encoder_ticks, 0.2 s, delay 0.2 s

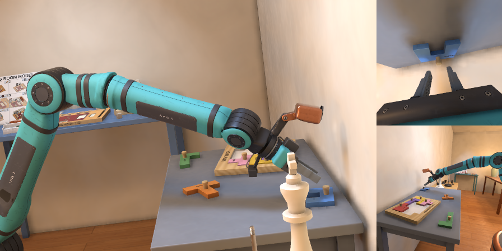R joints 17 29 81 32 26 -42, 1046 -254 70, 76 1 -65, -1 100 0, 37. Camera 839 -1737 551, -6 98 -20, 99 3 -14
2246,2373,2972,2417,2345,1573,37

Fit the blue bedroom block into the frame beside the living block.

2244,2390,2964,2431,2339,1556,37
